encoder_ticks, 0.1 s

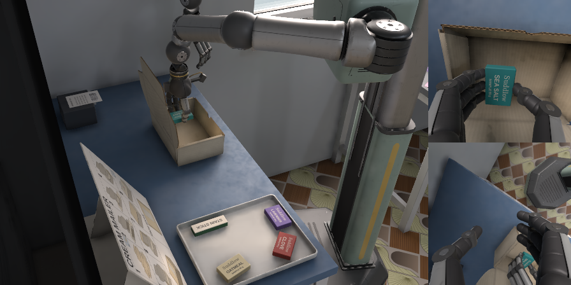R joints 116 53 -128 108 -70 9 -3, 495 -330 968, -1 0 -100, -82 57 0, 59, tips 0 -39 145, 23 37 146, 0 37 146, -23 38 146. L joints 92 -16 -118 55 -67 18 93, 551 -116 882, -1 0 -100, -31 95 0, 42, tips 0 30 144, 23 -30 146, 0 -30 146, -23 -30 147. Torso joints 775. Base. Camera 599 1220 1820, -9 -78 -62, -99 11 1
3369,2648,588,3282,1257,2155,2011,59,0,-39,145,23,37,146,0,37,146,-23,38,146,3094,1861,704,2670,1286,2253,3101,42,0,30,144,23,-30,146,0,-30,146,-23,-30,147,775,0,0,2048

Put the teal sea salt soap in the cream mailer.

3369,2648,588,3283,1257,2155,2012,60,0,-40,145,23,38,147,0,38,146,-23,38,146,3036,1844,677,2621,1317,2229,3091,27,0,5,136,23,-15,143,0,-14,142,-23,-14,142,775,0,0,2048
